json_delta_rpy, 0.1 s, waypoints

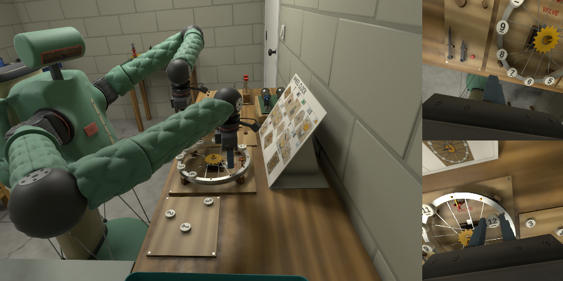R 733 -229 81, -1 0 -100, 6 -100 0, 29. L 554 -28 129, 0 1 -100, 2 -100 -1, 0. Base. Camera 780 -946 559, -13 87 -48, 99 10 -8

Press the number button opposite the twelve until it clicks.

{"right": {"position": {"x": 35.4, "y": 48.4, "z": -0.1}, "rotation": {"roll": 0.0, "pitch": -0.4, "yaw": -2.5}, "grip": 0.00}, "left": {"position": {"x": -5.0, "y": -59.6, "z": -1.7}, "rotation": {"roll": 0.1, "pitch": 0.2, "yaw": -0.2}}}
